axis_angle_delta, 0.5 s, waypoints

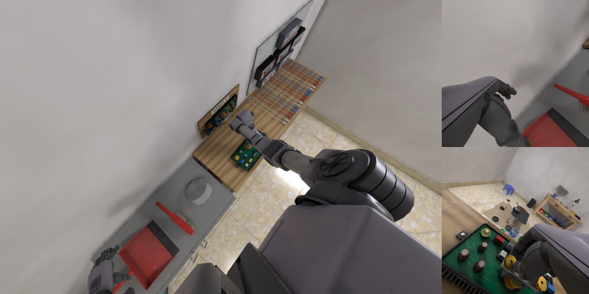R 294 -486 896, -1 0 -100, -100 -1 1, 0, tips 7 45 120, 21 58 125, 5 55 124, -12 43 56, -28 40 51. L 343 375 1115, 6 7 -100, -98 17 -4, 96, tips 15 12 123, 26 -105 124, 5 -106 125, -16 -106 122, -40 -102 103. Base. Camera 197 -41 1805, 24 -27 -93, -75 -66 0

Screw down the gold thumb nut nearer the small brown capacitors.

right position: 0.5 -0.9 1.2; rotation: 0.00 -0.10 0.99 9.2; gripper: 3.8; thumb: 1.0 -2.7 0.4; index: 0.1 1.4 0.0; middle: 0.0 1.6 0.1; ring: 0.0 -0.2 0.9; little: 0.1 -0.2 0.8
left position: 0.1 -0.3 0.0; rotation: -0.90 -0.43 0.02 0.1
base: 0.0 0.0 0.0
